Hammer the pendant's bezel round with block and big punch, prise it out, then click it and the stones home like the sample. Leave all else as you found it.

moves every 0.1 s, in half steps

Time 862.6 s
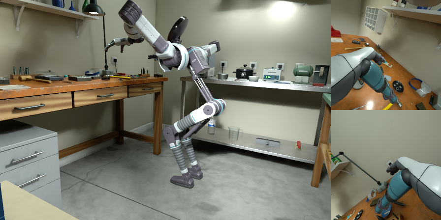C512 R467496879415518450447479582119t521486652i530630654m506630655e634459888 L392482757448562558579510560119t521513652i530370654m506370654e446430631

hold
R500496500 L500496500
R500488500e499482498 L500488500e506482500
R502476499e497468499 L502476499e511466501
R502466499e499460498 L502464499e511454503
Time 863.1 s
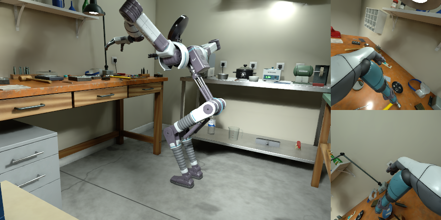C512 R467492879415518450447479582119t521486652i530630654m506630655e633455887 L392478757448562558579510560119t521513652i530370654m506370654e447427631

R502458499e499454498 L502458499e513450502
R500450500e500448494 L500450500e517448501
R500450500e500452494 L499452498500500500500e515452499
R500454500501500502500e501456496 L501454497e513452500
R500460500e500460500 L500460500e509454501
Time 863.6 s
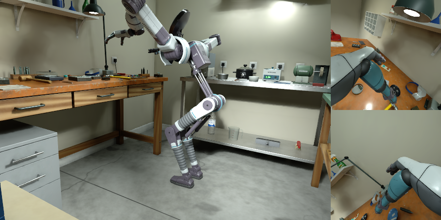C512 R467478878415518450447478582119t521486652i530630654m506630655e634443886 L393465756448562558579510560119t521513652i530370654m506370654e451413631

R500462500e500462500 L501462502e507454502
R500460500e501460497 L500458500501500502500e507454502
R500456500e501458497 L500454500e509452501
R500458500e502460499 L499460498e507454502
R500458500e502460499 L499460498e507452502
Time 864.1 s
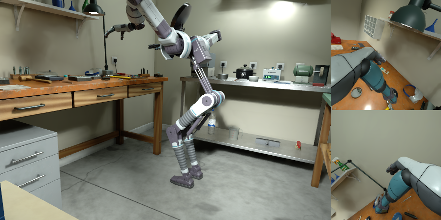C512 R467467878415517450447479582119t521486652i530630654m506630655e634432886 L393454756447561558579511560119t521513652i530370654m506370654e453401631

R500458500e502458499 L500458500e509450501
R500456500e501456497 L501456502e509450503
R500458500e501458497 L502456499e509452503
R500458500e502460499 L502458499e509452501
R502460499e502460499 L500460500e507450502
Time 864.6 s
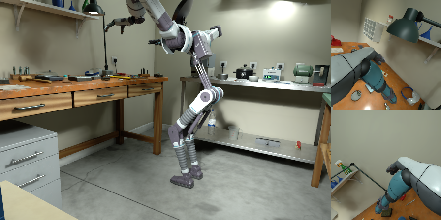C512 R467455878415517450447479582119t521486652i530630654m506630655e634420886 L393442756447561559579511560119t521513652i530370654m506370654e456387632

R500458500e500458500 L500458500e509448503
R500460500e500460500 L500460500e509448503
R500462500e500460500 L500462500e508448504
R500466500e499460503 L498466501e506448506
R499474503e497464505 L498474501e503448510
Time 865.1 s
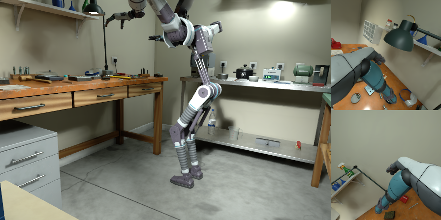C512 R467445878415517450447479582119t521486652i530630654m506630655e634410886 L393432756447561559579511560119t521513652i530370654m506370654e458373633

R499486503499500498500e496474506 L498486501499500498500e499456511
R497498503 L496498501
R498504501
L500502500
hold
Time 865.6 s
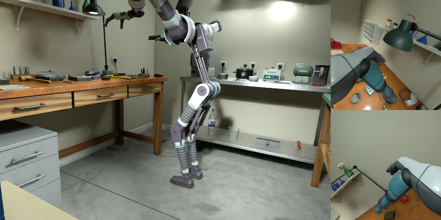C512 R467445879415518450447479582119t521486652i530630654m506630655e633407887 L392432757448562558579510560119t521513652i530370654m506370654e458368635

hold
R502498499
E511496
E534488
E558479
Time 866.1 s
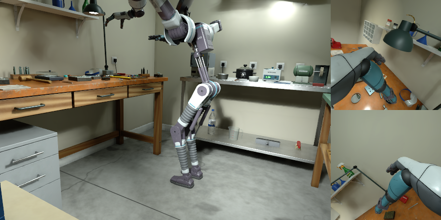C512 R467445879415518450447479582119t521486652i530630654m506630655e633407887 L392431757448562558579510560119t521513652i530370654m506370654e458367635

E566476
E552481
L500498500
hold
hold
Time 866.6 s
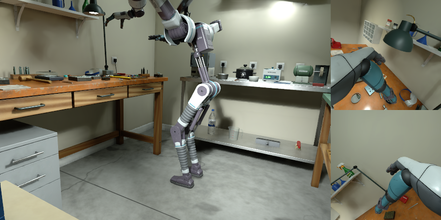C512 R467444879415518450447479582119t521486652i530630654m506630655e633407887 L392431757448562558579510560119t521513652i530370654m506370654e458367635

hold
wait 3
B499502501
B497506502
B495511504
B492517507
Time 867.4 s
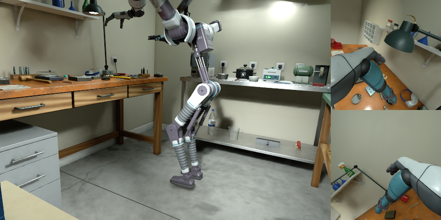C512 R466445876416518449447480582119t521486652i530630654m506630655e632407885 L392431754447562558579511561119t521513652i530370654m506370654e458367631

B489522509
B487526511
B486529512
B484532513
B483534514
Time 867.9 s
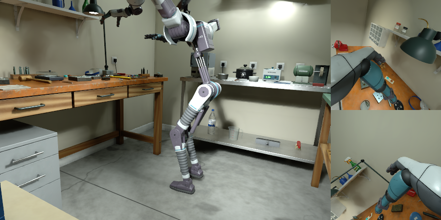C512 R458444855418518446443479580119t521486652i530630654m506630655e624407871 L389431730445562556576510564119t521513652i530370654m506370654e461367611

B483536514
B483536514
B483535514
B483534514
B484532513
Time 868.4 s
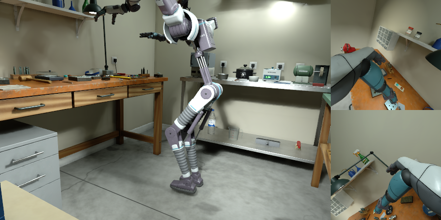C512 R450444827421518442439479576119t521486652i530630654m506630655e614407853 L388431698442562553573510568119t521513652i530370654m506370654e465368584

B486529512
B488525511
B489521509
B492517507
B495512504
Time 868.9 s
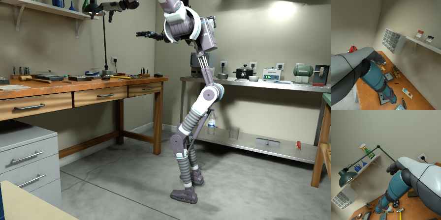C512 R445444808423518439436479574119t521486652i530630654m506630655e608407840 L388431677440562551570510571119t521513652i530370654m506370654e470368566

B497506502
hold
hold
hold
hold
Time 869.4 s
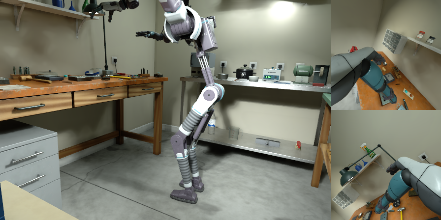C512 R445445807423518438436479574119t521486652i530630654m506630655e608407839 L388431676440562550570510571119t521513652i530370654m506370654e470367564

hold
hold
hold
hold
hold
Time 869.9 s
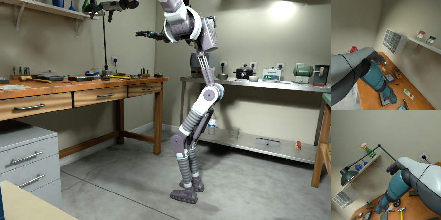C512 R445444807423518438436479574119t521486652i530630654m506630655e608407839 L388431675440562550570510571119t521513652i530370654m506370654e470367564

E491497
E467488
E435476
E407466
E393461
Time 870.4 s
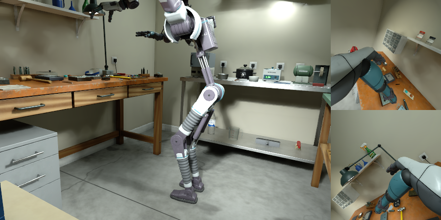C512 R445444807423518438436479574119t521486652i530630654m506630655e608407839 L388431675440562550570510571119t521513652i530370654m506370654e470367564

E400464
E426473
hold
hold
hold
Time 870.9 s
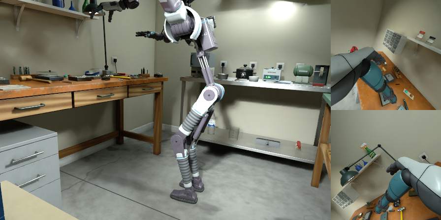C512 R445444807423518438436479574119t521486652i530630654m506630655e608407839 L388431675440562550570510571119t521513652i530370654m506370654e470367564

hold
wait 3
Rm500499500
Ri497500500m500482500
Ri494500500m500450485
Ri493500499m502434457
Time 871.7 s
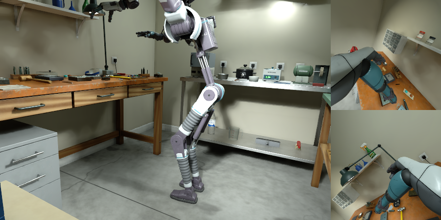C512 R445444807423518438436479574103t521486652i525629653m506591646e608407839 L388431675440562550570510571119t521513652i530370654m506370654e470367564

Ri495500499m503449443
Rm503478458
hold
Rm500499494
hold
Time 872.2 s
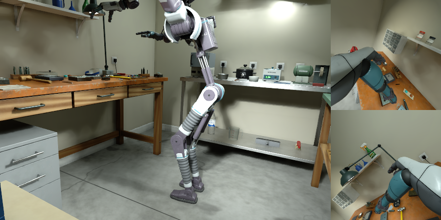C512 R445444807423518438436479574085t521486652i522629653m509554593e608407839 L388431675440562550570510571119t521513652i530370654m506370654e470367564

hold
hold
Li498500500m500512500
Li495500500m500542491
Li493500499m501566464
Li494500499m503557446
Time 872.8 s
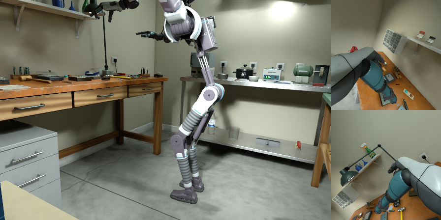C512 R445444807423518438436479574085t521486652i522629653m508554593e608407839 L388431675440562550570510571093t521514652i524371653m508430630e470367564

Lm501529457
Lm501508480
Lm501502492
Lm500500494
Lm500500495
